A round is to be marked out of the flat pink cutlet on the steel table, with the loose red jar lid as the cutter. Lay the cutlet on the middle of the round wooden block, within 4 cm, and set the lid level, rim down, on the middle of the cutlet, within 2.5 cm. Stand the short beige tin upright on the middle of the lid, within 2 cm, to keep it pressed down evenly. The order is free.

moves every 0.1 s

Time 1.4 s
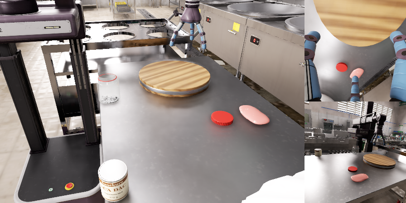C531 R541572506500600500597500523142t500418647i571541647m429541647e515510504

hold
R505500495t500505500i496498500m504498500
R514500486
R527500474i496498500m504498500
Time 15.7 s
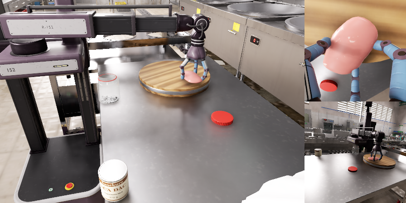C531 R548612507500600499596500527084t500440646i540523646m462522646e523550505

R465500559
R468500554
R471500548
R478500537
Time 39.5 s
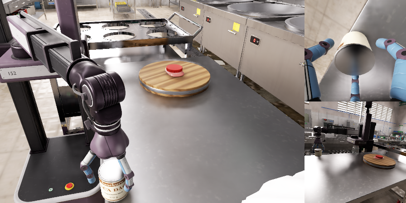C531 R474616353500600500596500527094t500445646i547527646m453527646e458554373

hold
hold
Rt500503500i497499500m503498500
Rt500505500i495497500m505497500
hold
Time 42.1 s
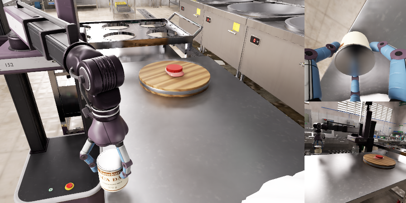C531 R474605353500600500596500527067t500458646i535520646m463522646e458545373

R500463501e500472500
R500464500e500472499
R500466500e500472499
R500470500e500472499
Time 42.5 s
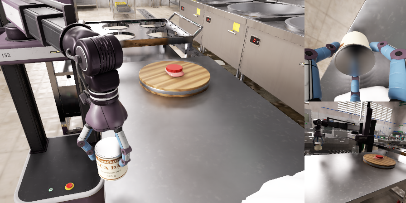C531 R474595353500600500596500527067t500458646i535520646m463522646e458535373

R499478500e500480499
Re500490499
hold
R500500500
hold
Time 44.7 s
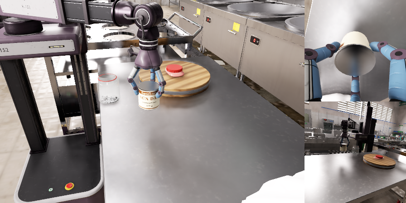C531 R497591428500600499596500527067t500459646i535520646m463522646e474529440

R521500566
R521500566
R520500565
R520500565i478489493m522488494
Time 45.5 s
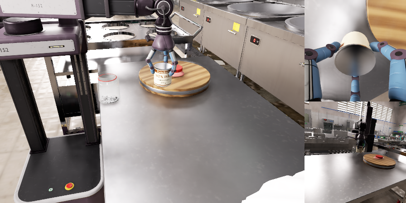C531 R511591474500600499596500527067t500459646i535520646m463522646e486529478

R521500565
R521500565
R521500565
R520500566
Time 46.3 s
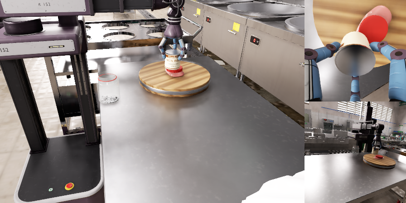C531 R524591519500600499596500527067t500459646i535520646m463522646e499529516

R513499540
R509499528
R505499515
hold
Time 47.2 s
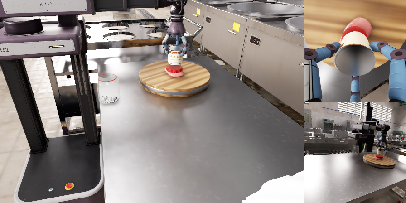C531 R528591531500600500596500527067t500459646i535520646m463522646e503529526

R500515500e500516500
R499517500e500519500
R499513499i477490493e499515500
Re500508500
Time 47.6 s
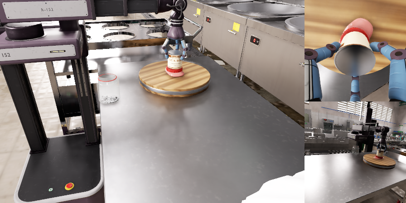C531 R528596531500600500596500527067t500459646i535521646m463522646e503534526

hold
hold
R500501500t500514497i480490494m521489495
R500501500t500507499i491495498m510495498
Rt500499500i500500501m500500501
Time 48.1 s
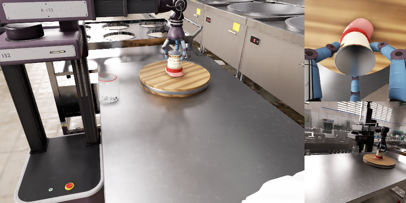C531 R528596531500600500596500527068t500459646i535521646m462522646e503535526

Ri501501500m499500500
Rt500498500i501501500m499501500
Rt500498500i501501500m499501500
Rt500496500i503502500m497502500
Rt500491500i509505500m492504500
Rt500487500i513507500m489506500
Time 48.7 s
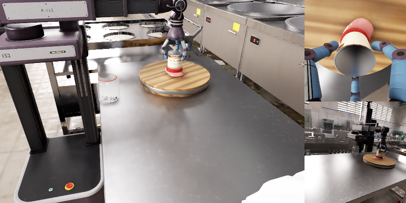C531 R528597531500600500596500527079t500453646i540524647m458525647e503535526

Ri510505500m492504500
hold
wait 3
R500499500i501500500
R500494500e500495500
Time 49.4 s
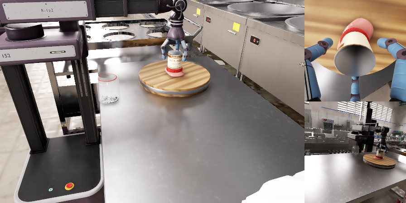C531 R528597531500600500596500527099t500443646i549529647m450529647e503535526

R500487500e500487500
R500478500e500480500
R500470500e500474500
R500465500e500472500
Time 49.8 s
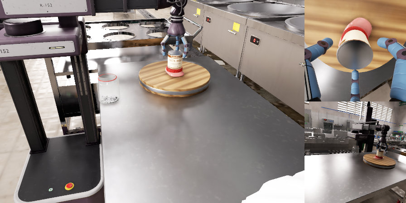C531 R528591531500600500596500527099t500442646i550529647m450529647e503529526

R500465500e500472500
R500466500e500472500
R500465500e500472500
R500466500e500472500
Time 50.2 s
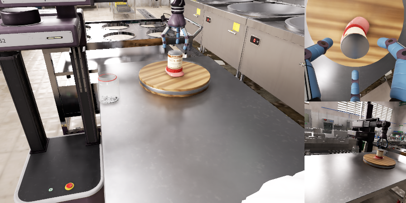C531 R528581531500600500596500527099t500442646i550529647m450529647e504519526

R500466500e499472500
R500470500e499472500
R499477500e499477500
hold
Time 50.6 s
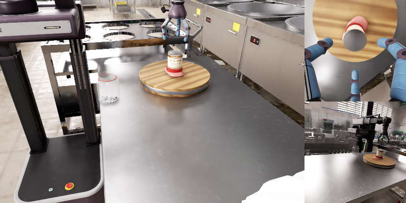C531 R528571531500600500596500527099t500442646i550529647m450529647e504509526

hold
hold
hold
hold
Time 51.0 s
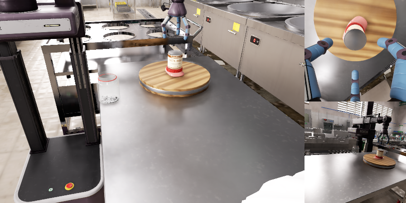C531 R528570531500600500596500527099t500442646i550529647m450529647e503508526

hold
hold
hold
hold
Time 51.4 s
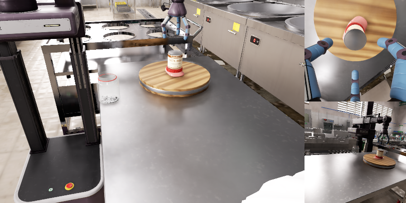C531 R528570531500600500596500527099t500442646i550529647m450529647e503508526

done
